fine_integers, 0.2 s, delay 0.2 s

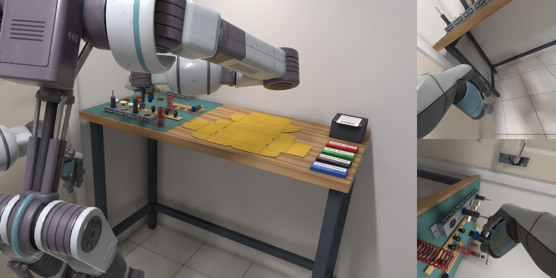R 588 -6 983, 88 -27 -38, 30 96 1, 14, tips 22 39 153, 34 73 155, 9 73 154. L 274 169 689, 0 0 -100, -100 0 0, 20, tips 22 -38 153, 30 -78 154, 6 -78 154. Base. Camera -753 -479 1333, 92 16 -36, 19 -98 6
58781,-616,98274,3001,19433,-1878,1378,2169,3901,15342,3369,7333,15501,898,7305,15436,27405,16935,68890,-22225,22164,-2,1967,2153,-3801,15327,2972,-7775,15435,596,-7841,15430,0,0,0

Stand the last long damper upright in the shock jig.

56839,403,94840,2707,17088,-2304,31,2403,6425,14496,3201,6179,15108,796,6366,15007,27351,16901,68845,-22231,22170,2,2017,2166,-3766,15336,2969,-7836,15453,598,-7880,15443,15,9,1
